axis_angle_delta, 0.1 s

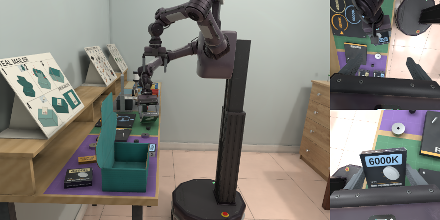R 425 188 68, -15 57 -81, 97 26 0, 88. L 400 199 332, 0 -1 -100, -100 0 0, 102. Base. Camera 370 1581 504, -2 -96 -28, -100 1 3

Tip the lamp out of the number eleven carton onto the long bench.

right position: -0.5 1.8 0.1; rotation: -0.87 -0.50 0.00 0.5; gripper: 8.3
left position: 0.0 0.0 0.0
base: 0.0 0.0 0.0
